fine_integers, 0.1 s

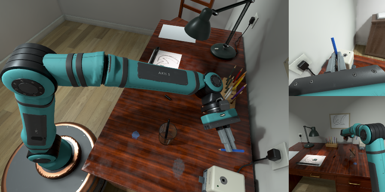R 726 -501 215, -25 -91 -34, -97 26 0, 7. Camera 399 -502 726, 29 52 -81, 87 -50 0
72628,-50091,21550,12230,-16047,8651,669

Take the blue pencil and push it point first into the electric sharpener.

69646,-53545,21935,10969,-14378,9590,7
